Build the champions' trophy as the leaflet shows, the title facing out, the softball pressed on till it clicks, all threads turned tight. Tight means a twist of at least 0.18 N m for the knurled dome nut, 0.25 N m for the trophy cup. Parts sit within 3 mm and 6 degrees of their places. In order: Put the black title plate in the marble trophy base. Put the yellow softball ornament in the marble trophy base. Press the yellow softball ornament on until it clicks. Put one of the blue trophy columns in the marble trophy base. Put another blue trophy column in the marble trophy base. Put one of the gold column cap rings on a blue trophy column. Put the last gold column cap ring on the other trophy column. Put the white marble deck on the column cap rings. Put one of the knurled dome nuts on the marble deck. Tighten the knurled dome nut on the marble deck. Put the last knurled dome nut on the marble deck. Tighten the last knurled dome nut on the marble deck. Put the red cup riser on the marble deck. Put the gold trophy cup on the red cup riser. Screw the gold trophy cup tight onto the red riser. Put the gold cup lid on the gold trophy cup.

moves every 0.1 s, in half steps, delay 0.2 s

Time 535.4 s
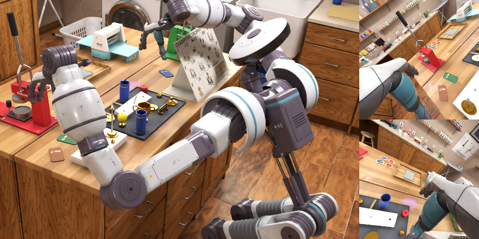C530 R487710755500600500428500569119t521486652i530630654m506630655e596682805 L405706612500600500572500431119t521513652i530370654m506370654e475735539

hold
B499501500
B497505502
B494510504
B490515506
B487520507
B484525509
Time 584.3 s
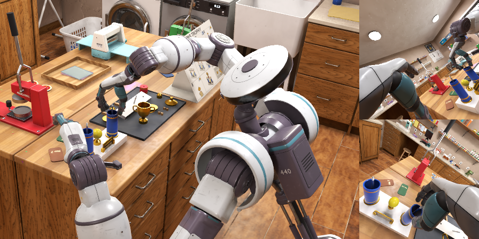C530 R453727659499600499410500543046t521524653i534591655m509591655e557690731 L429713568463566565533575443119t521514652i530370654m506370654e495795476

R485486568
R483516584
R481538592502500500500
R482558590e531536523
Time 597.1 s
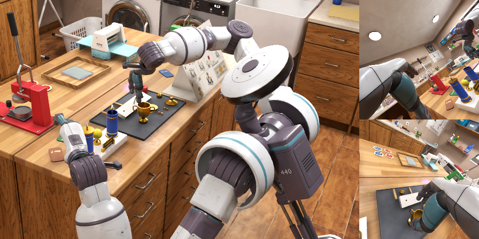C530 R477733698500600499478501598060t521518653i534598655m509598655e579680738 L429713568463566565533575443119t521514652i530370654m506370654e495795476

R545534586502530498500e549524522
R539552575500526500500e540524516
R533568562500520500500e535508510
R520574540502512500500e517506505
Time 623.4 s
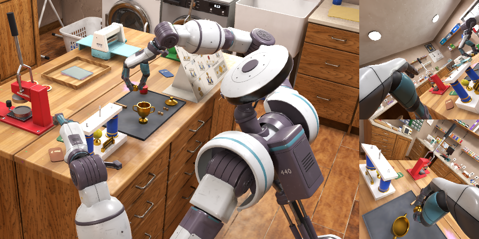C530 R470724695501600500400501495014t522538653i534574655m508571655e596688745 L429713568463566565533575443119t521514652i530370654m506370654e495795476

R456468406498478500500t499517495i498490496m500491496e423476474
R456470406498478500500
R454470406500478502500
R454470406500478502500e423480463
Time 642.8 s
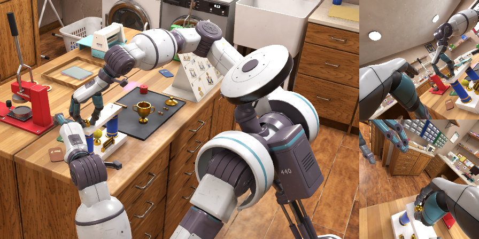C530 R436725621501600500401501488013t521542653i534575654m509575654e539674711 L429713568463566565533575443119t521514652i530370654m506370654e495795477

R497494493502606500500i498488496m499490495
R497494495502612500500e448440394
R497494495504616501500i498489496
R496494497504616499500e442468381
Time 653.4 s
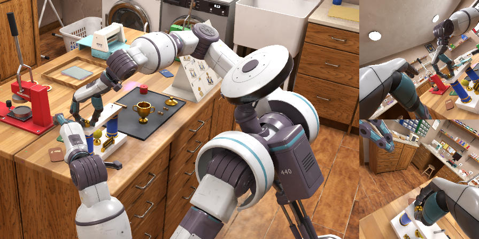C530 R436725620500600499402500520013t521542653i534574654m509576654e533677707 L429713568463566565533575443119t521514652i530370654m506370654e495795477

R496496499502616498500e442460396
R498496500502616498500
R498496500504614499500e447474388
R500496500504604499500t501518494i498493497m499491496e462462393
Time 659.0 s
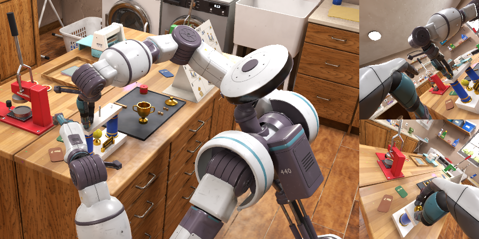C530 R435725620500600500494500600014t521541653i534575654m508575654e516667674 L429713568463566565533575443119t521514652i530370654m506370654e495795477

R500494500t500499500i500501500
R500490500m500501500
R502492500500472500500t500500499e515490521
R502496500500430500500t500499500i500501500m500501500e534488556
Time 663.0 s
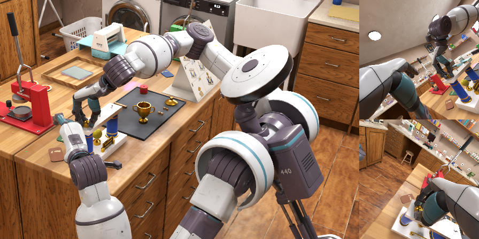C530 R436725620499600498422501562013t522541653i534574655m508575654e528670696 L429713568463566565533575443119t521514652i530370654m506370654e495795477

R498496498502606498500
R498496498502598498500t502523492i498487496m500490496
R500496500502560498500t500507498i499496499m500497499e469504442
R500496500502522498500t500499500i500501500m500501500
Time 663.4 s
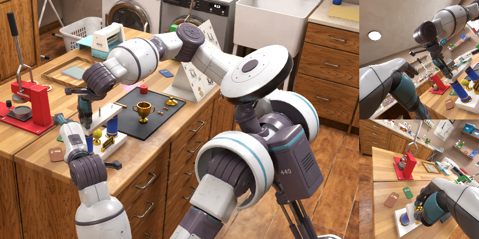C530 R435725620499600499485501599013t522541653i534575655m508575654e517668677 L429713568463566565533575443119t521514652i530370654m506370654e495795477

R502492500
R502490500500490498500t501500500i500501500
R500492498500450498500t501500499m500500499
R502498498500412498500t501498499i499502499m500503499e541490571
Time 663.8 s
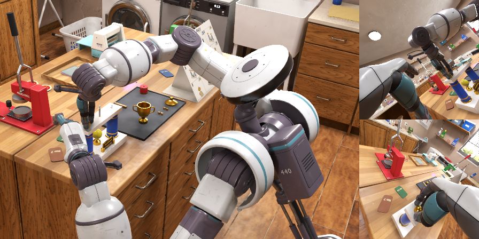C530 R435724620499600500492500600018t521539653i534577655m508577655e516667675 L429713568463566565533575443119t521514652i530370654m506370654e495795477

R504500501500396500500t500494500i499508499m500507500
R504500503498392502500m501509500e557514602
R502502502498390500500t499496501i500505500m501505500
R502500502498392500500i501501500m501500500
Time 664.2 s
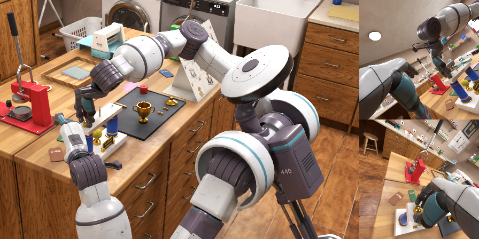C530 R436724620501600501430500572029t522534652i533583654m508583654e525667691 L429713568463566565533575443119t521514652i530370654m506370654e495796477

R502502502498396500500e544562590
R501502504496400501500i500499500e545550576
R500502502496408501500
R500502502496414499500e517566545
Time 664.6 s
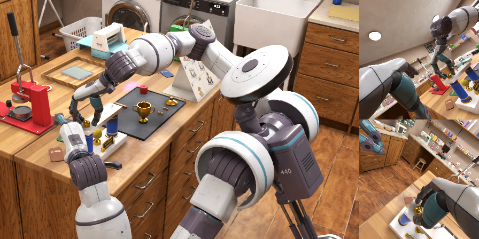C530 R436724620500600502400500503031t521532653i534584654m509584654e535677709 L429713568463566565533575443119t521514652i530370654m506370654e495795477

R500504502496416497500
R497502504496416497500
R498504502496416497500e478574500
R498504502498416498500
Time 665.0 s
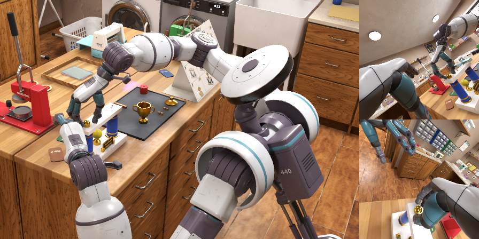C530 R436723621500600501417501444031t521532653i533583654m509584654e536691715 L429713568463566565533575443119t521514652i530370654m506370654e495795477

R498502500498416498500e458546469
R498502500498412498500
R498502498499404496500e439532436
R498504498501408496500t500502500i500499500m500499500
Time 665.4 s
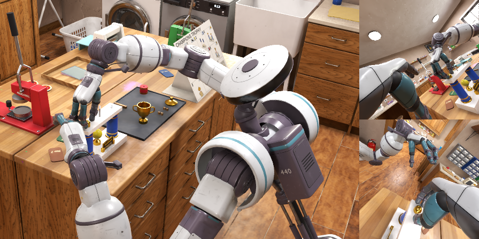C530 R436723621499600501465500406031t521532653i533583654m509584654e528702710 L429713568463566565533575443119t521514652i530370654m506370654e495795477

R499504496501442496500t500505500i500496500m500495500
R500508498t500509500i500492500m500492500
Rt500510500i500490500m500490500
Rt501502499i500501500m500501500
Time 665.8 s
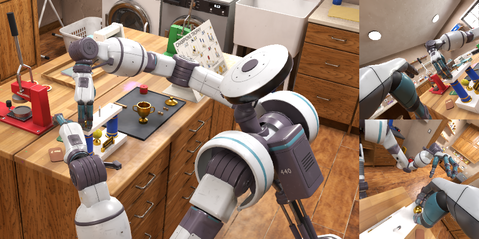C530 R435724621500600500508500400022t521537653i533579654m509579654e519706700 L428713567463566565533575443119t521514652i530370654m506370654e495795477

Rt502512495i499498498m500497497
Rt504524490i498492496m499490494
Rt504530488i498487495m499487494
hold
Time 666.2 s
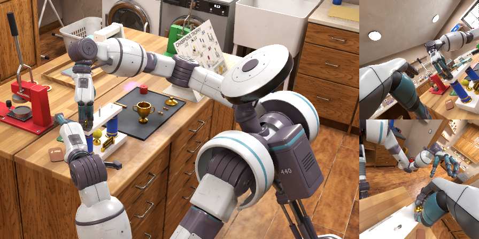C530 R435725621500600500508500400016t521541652i533577653m509577653e519706700 L429713568463566565533575443119t521514652i530370654m506370654e495795477

Rt503528489i498487495m500486494
R501498496500510500500i498487496
R503498496500546500500t503529489e534490542
R503498496500582502500e560460568
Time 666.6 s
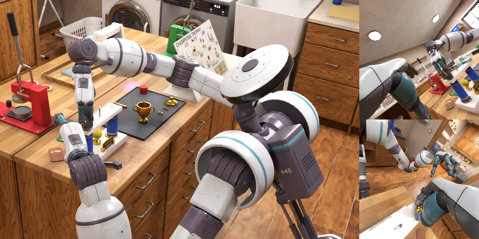C530 R435725621500600501505501400014t522542652i533576653m509576653e520706701 L429713568463566565533575443119t521514652i530370654m506370654e495795477

R502498498498594502500e570444570
R502496498498590502500
R501496496498586502500e553430535
R501496496497582504500
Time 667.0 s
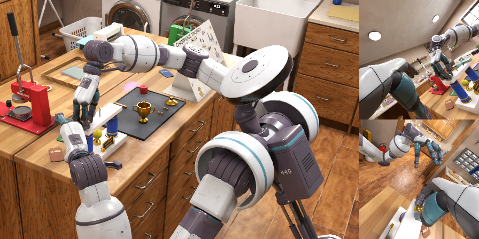C530 R436725621501600501447501415014t522542652i533576653m509576653e532696713 L429713568463566565533575443119t521514652i530370654m506370654e495796477

R501496496499580504500
R501496496500578502500e522418487
R499496496500574502500
R498496498500572502500e505424466
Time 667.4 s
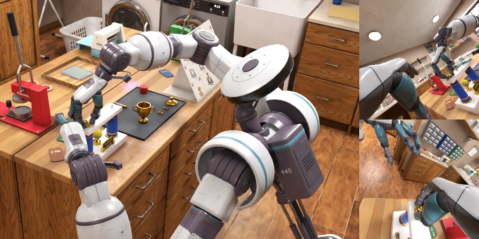C530 R436725621501600500409501459014t521542652i533576653m509576653e539680714 L429713568463566565533575443119t521514652i530370654m506370654e495795477

R498494498500572502500
R498494498502570502500
R498494498502570502500e471476453
R498494498502572500500e457500453
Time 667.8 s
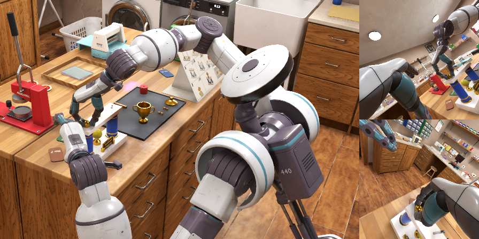C530 R436725620500600499400500510014t521542652i533576653m509576653e538666706 L429713568463566565533575443119t521514652i530370654m506370654e495795477

R496494497500572500500
R496494497502570500500
R498494498502570500500e465472430
R498494500502572500500
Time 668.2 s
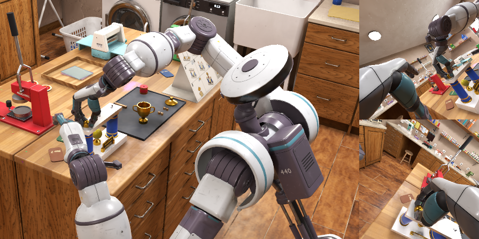C530 R436725620500600499418501558014t521542652i533576653m509577653e530665696 L429713568463566565533575443119t521514652i530370654m506370654e495795477

R498494500502572500500
R498494500502572498500
R498496500500572498500
R500496500500562498500
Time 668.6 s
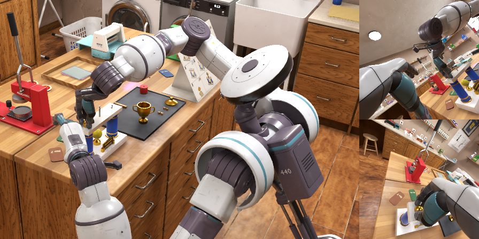C530 R435725620499600499458500591014t520542652i533575653m509577653e523663682 L429713568463566565533575443119t521514652i530370654m506370654e495795477

R502494500502540498500
R502496500502522498500
R502496500500516500500
R502494502500512500500
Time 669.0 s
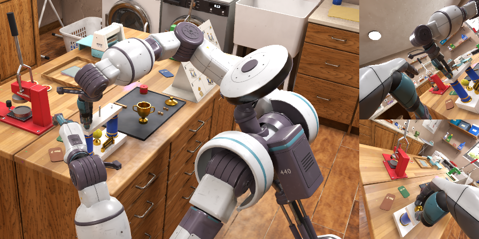C530 R435725620500600500488500599014t519542652i533575653m509577654e518664674 L428713568463566565533575443119t521514652i530370654m506370654e495795477

Rt507528489m498484493
hold
R504496501500502500500
hold
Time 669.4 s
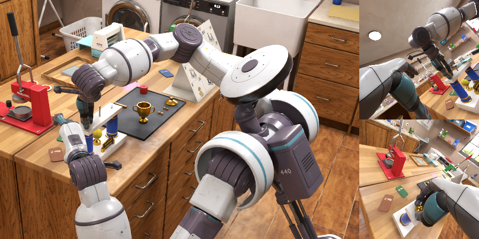C530 R435725620500600500493500600014t519542652i533575653m508577653e517665673 L429713568463566565533575443119t521514652i530370654m506370654e495795477

R502498500500500500500
hold
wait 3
R502498500500516500500
R502498502500532500500
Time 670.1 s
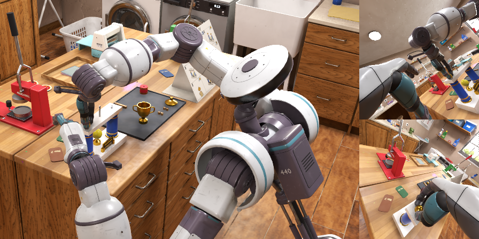C530 R435725620499600500493500600013t519542652i533575653m507577653e517665673 L429713568463566565533575443119t521514652i530370654m506370654e495795477

R504498503500538500500e491492468
R504498503500538500500e498474461
R504498503500524500500
R504498503500510498500
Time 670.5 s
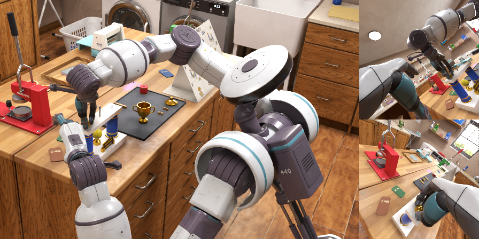C530 R435725620499600500514500599013t519542652i533575653m507576653e515663668 L428713568463566565533575443119t521514652i530370654m506370654e495795477

R504498503
hold
hold
R502498500500500500500
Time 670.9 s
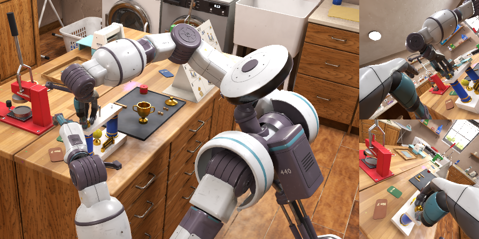C530 R435725620499600500521500598013t519542652i533575653m507576653e515663666 L429713568463566565533575443119t521514652i530370654m506370654e495795477

hold
Rt508528489i498487495
hold
R500500500500500500500
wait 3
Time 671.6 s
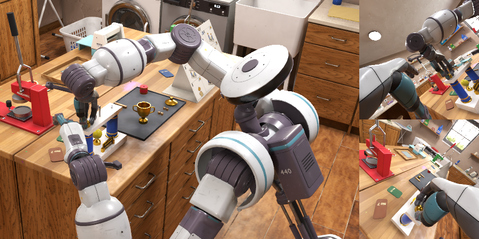C530 R435725620499600500520500598013t520542652i534575653m507576653e515663666 L429713568463566565533575443119t521514652i530370654m506370654e495795477

Rt507527490m500486493
R502498500500502500500t504513496i499494498m500493497
R504498503500504500500t500499500i500500501m500499500
Ri500501500m500501500
R504500501500500500500
Rt500501500i500501500m500501500
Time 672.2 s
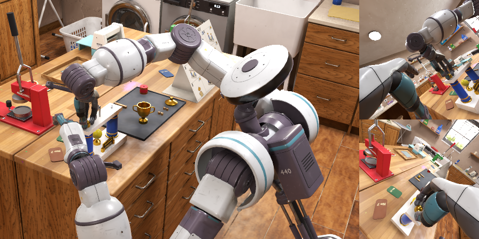C530 R435725620499600500522500598017t519539652i534576654m507577654e515663666 L429713568463566565533575443119t521514652i530370654m506370654e495795477

R502500500t500500499i500501500m500502500
Rt499497499i499504499m500504500
R500500500i499504499m500503500
Ri500502500m499500500
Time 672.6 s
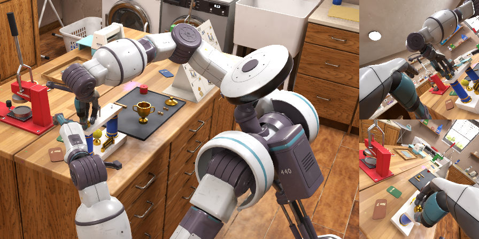C530 R435725620499600500521500598021t520538652i534578654m507579654e515663667 L429713568463566565533575443119t521514652i530370654m506370654e495795477

Rt501495501i500504501m500503500
Rm501504500
Rt502496501m502504501
Rt501498501i500502501
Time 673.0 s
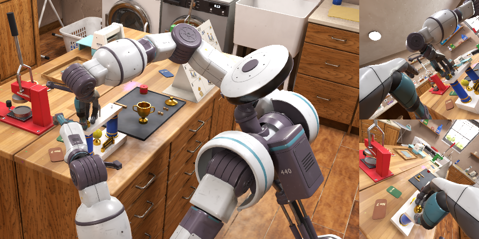C530 R435725620499600500521500598029t520533652i534583654m507583654e515663667 L429713568463566565533575443119t521514652i530370654m506370654e495795477

hold
R500494500
R500470502500498500500m500501500e509476491
R501444506500496500500t501502500i500498500m500498500e520458489
R504432523500490500500t501504500m500499500e527456506
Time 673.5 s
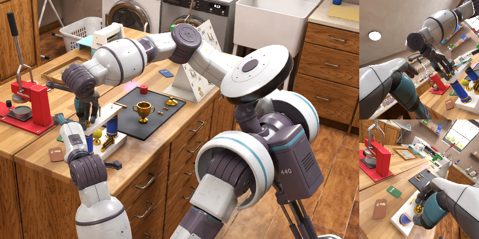C530 R435724620499600500521500598033t521531653i534585655m509585654e516661666 L429713568463566565533575443119t521514652i530370654m506370654e495795477

R509440544500482500500t501510498i499495499m500495499e535464534
R509458568500474500500t500501500i500498500m500499500e536484565
R511478583500468498500e541500586
R512496591500464500500i500501500e550502595
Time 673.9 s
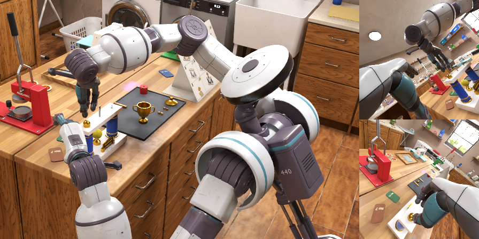C530 R436711626499600500511500599024t522538652i533582654m509582654e523654672 L429713567463566565533575443119t521514652i530370654m506370654e495796477

R512506591500462500500e556502594
R514514591500462500500e558508594
R514520591500464500500e558520594
R513526593500464500500e557538598
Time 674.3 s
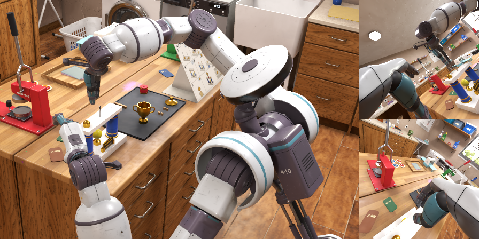C530 R438711645500600500485500599028t521534653i534582654m509582654e534655692 L429713568463566565533575443119t521514652i530370654m506370654e495796477

R513530593500464500500
R513532593500464500500
R514532591500464500500
R514534591500462502500e575538579
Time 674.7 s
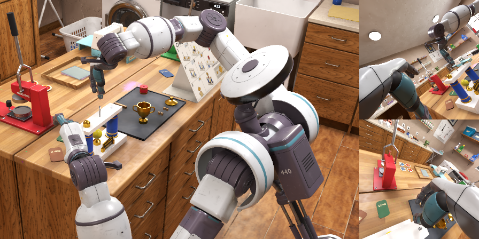C530 R441716665500600500459500591028t521534653i533582654m509582654e546663712 L429713568463566565533575443119t521514652i530370654m506370654e495796477

R514538591500462502500e574540572
R514540591500464500500e574546569
R514544591500464500500e571550562
R512552593498464500500e575556561
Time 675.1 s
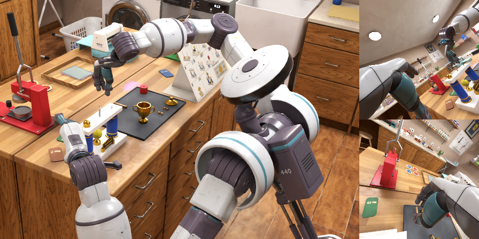C530 R444724684500600501435500576028t521534653i533582654m509582654e561672727 L429713568463566565533575443119t521514652i530370654m506370654e495796477

R512556591498464502500e570558554
R512566587500466502500e565560547
R512574577500470500500e555562539
R507580556498478500500e536556528
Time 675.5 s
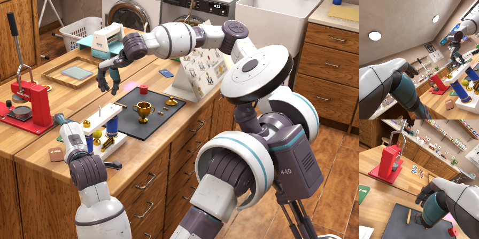C530 R446735703500600500417500556028t521534653i533582654m509582654e575683738 L429713568463566565533575443119t521514652i530370654m506370654e495796477

R503574533498486502500e523540518
R502556514500494502500e511528510
R501532504
R500514500
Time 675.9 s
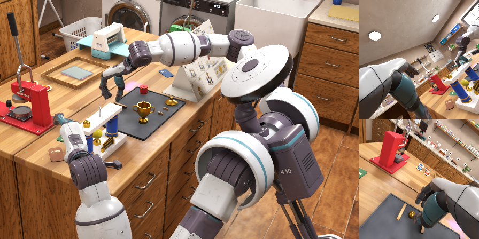C530 R448750714500600500410500544028t521534653i533582654m509582654e581692742 L429713568463566565533575443119t521514652i530370654m506370654e495795477

hold
hold
hold
hold
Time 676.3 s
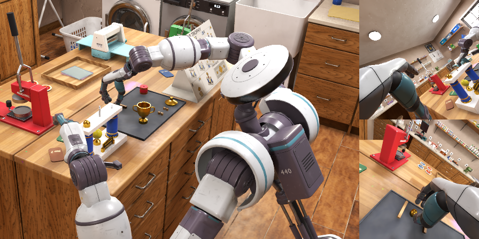C530 R448753714500600500410500544028t521534653i533582654m509582654e581694743 L429713568463566565533575443119t521514652i530370654m506370654e495795477

R500512500
R502524500
R502530502500500498500
R500526502
R500524500
R500524498
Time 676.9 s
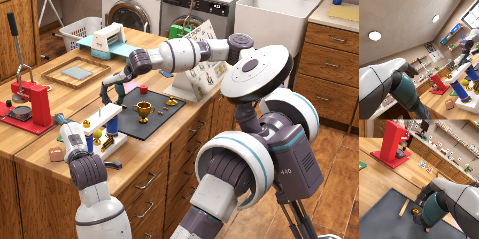C530 R448758714500600500410500544028t521534653i533582654m509582654e580696743 L429713568463566565533575443119t521514652i530370654m506370654e495795477

R502518498
R504512499t500502500i500499500m500499500e500498500
R502506498t500505500i500496500m500495500
hold
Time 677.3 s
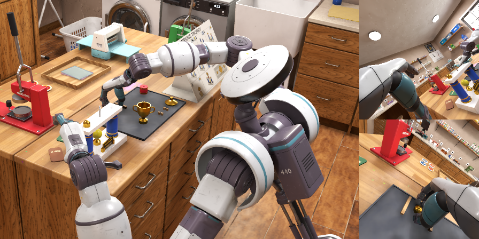C530 R448762714500600500410500544028t521534653i533582654m509582654e580698743 L429713568463566565533575443119t521514652i530370654m506370654e495795477

Rt500505500i500496500m500495500
Rt501505500i500496500m500495500
R500504502500498500500t500505500i500496500m500495500
Rt500501500i500495500m500501500
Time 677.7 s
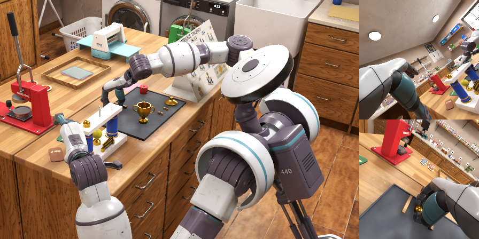C530 R448762713500600500410500544020t521537654i534578654m509577655e580697743 L429713568463566565533575443119t521514652i530370654m506370654e495795477

Rt501508497i500498499m500497498
Rt501515495i499495498m500494497
Rt502521493i498493497m499490496
hold
